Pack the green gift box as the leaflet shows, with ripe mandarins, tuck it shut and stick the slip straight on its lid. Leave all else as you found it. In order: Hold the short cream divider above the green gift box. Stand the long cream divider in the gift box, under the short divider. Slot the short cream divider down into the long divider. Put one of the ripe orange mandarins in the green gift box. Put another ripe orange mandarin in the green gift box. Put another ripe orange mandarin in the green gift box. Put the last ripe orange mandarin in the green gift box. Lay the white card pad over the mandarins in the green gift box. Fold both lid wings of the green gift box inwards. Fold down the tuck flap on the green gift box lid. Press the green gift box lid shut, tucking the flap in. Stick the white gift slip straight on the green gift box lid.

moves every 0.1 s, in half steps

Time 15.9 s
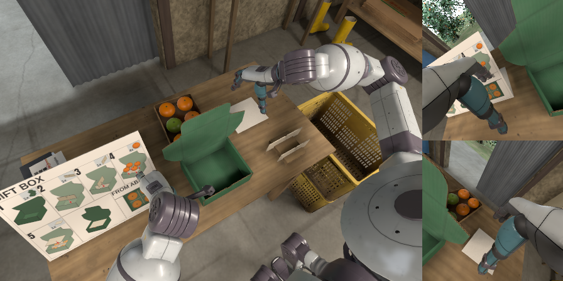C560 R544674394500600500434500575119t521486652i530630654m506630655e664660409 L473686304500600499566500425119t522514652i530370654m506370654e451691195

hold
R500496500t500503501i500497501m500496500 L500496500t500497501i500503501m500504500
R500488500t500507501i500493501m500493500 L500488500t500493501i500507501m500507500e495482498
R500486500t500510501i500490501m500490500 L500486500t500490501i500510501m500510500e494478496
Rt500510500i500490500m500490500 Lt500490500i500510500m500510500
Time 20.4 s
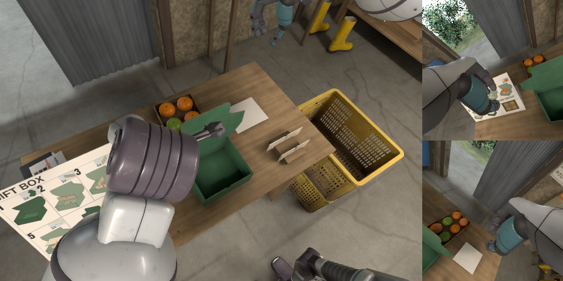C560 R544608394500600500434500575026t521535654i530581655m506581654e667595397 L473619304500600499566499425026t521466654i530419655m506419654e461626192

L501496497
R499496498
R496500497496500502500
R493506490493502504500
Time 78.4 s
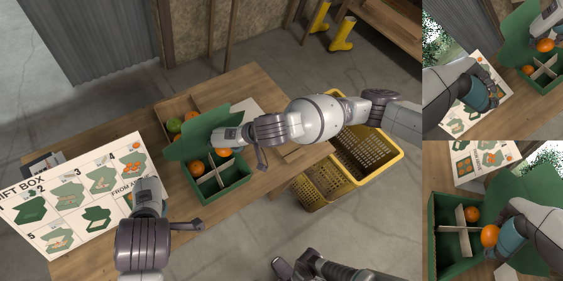C560 R521692352506597525402501521039t521517653i521598655m509555578e649661375 L473668293500600500535500406014t522459653i530425654m506425655e483653161

hold
R496516506501498502500
R493532513503496501500
R491546518504496498500
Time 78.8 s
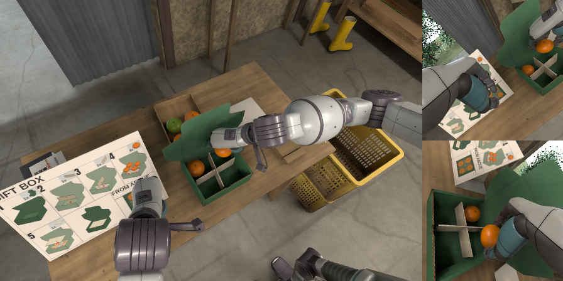C560 R521696353505596526402500520039t521517653i521598655m509555578e650662375 L473668293500600500535500406014t522459653i530425654m506425655e483653161

R490544516504496498500
R494544510
R497540504
R501536502
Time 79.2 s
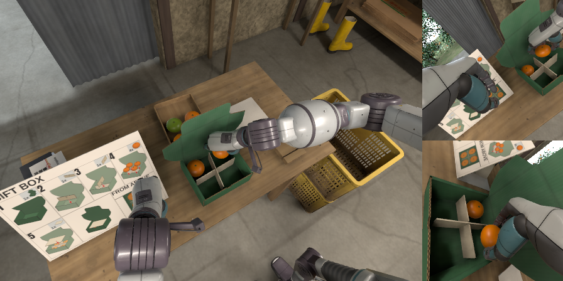C560 R519704356506596528402501518039t521517653i521598655m509555578e650664373 L473668293500600500535500406014t522459653i530425654m506425655e483653161

R500534500
R500534500e506506495
R500532500t501507500i501494500
R502522499t500502500i500498500
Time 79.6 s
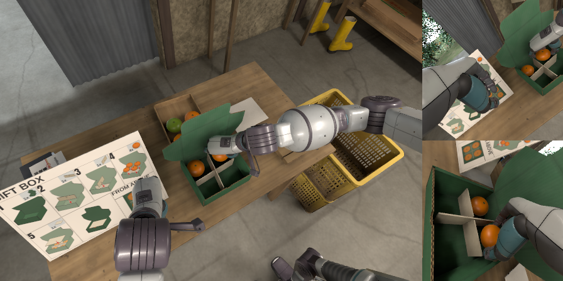C560 R519711356506596528402501518039t521517653i521598655m509555578e651666372 L473668293500600500535500406014t522459653i530425654m506425655e484653161

Rt500499500i500501500
hold
Rt500499500i500501500
Rt500498500
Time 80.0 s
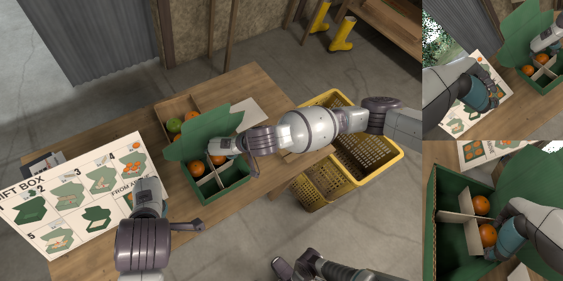C560 R519712356505596528402500518041t521516653i521599655m509555578e652666371 L473668293500600500535500406014t522459653i530425654m506425655e484653161

R500496500i500501500
R500480500t500499500
R501460497
R504440491m500499506
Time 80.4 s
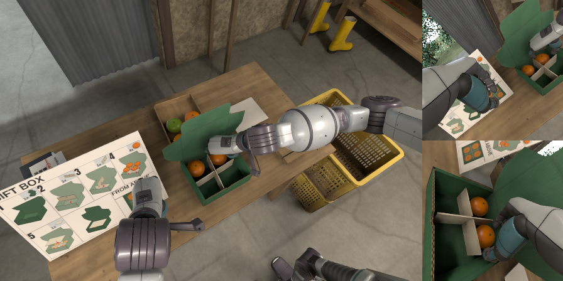C560 R519709356505596528402500518043t521515653i521600655m509555578e652665372 L473668293500600500535500406014t522459653i530425654m506425655e484653161

R508432485500498500500m500498509
R512424480499498503500t500501500m500499510e500476518
R513420482499496507500t500499500i500502500m500500507e508474520
R517408485495494512500t500497500i500504500m500501505e521470523
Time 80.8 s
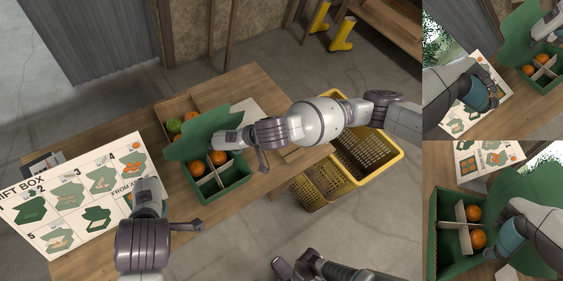C560 R521694352502596528401498516042t521515653i521601655m509554590e652661375 L473668293500600500535500406014t522459653i530425654m506425655e484653161

R521398489492492515500
R521384496489494514500t501498500
R518384500488494513500m500500501
R513384507487496509500
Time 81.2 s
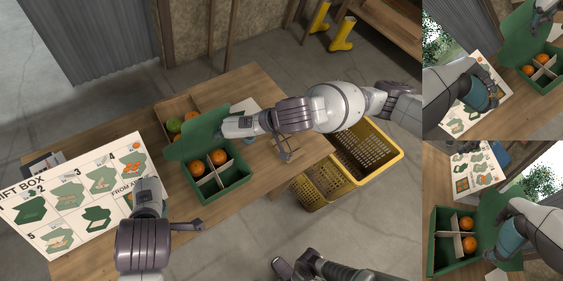C560 R525672350492597522401489512047t521512653i521604655m509554592e657654380 L473668293500600500535500406014t522459653i530425654m506425655e484653161

R511384517486498507500e507448530
R506386529485500506500e502444530
R498394544482502505500e498446528
R483418567479502502500
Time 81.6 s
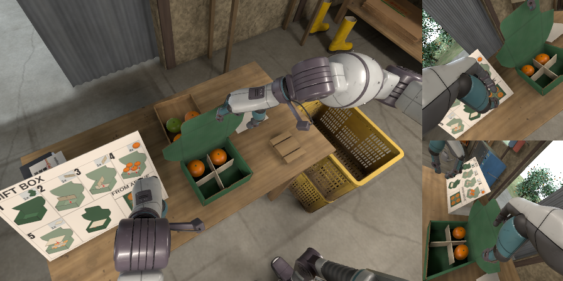C560 R526650355487598512402485513047t522512653i521604655m509554593e657644386 L473668293500600500535500406014t522459653i530425654m506425655e484653161

R468448586477504498500
R452492594479504498500
R444532592480506497500
R443564585485506497500
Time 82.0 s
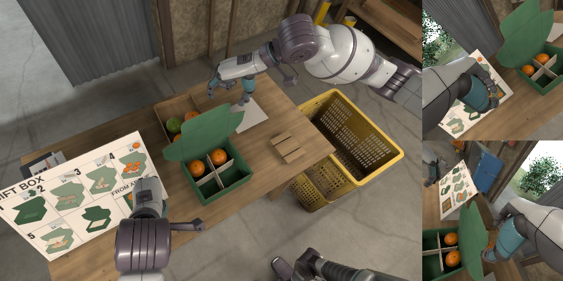C560 R518646372489599497402490517047t522512653i521604655m509554593e653641387 L473668293500600500535500406014t522459653i530425654m506425655e484653161

R444574576487504497500
R449584567490504498500
R450592561492504497500
R450598557495504498500
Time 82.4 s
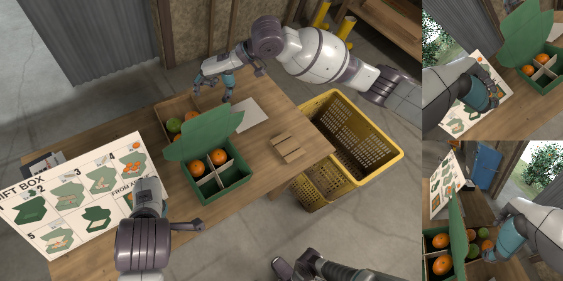C560 R508661385491599488402494521047t522512653i521604655m509554593e646646385 L473668293500600500535500406014t522459653i530425654m506425655e483653161

R450598552495504498500
R453602549495504498500
R454602546495504498500e457522482
R457604542495504498500e454520481
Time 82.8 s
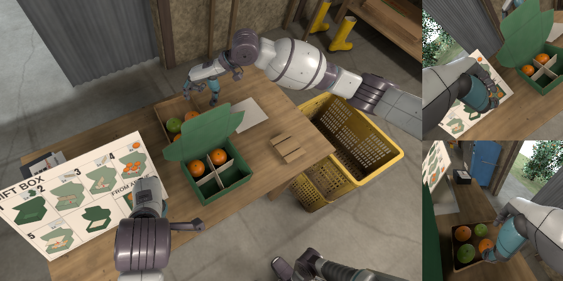C560 R498680395493598483403497523047t522512653i521604655m509554593e638651381 L473668293500600500535500406014t522459653i530425654m506425655e483653161

R461600538495504498500
R471588526495502498500
R481568516496502497500
R490536507499502498500
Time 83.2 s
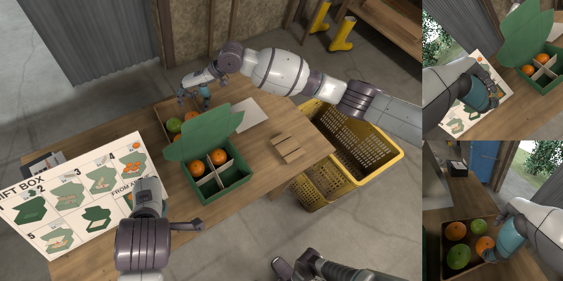C560 R492697401494597478403500525047t522512653i521604655m509554593e629654377 L473668293500600500535500406014t522459653i530425654m506425655e483653161

R496514502
hold
hold
hold
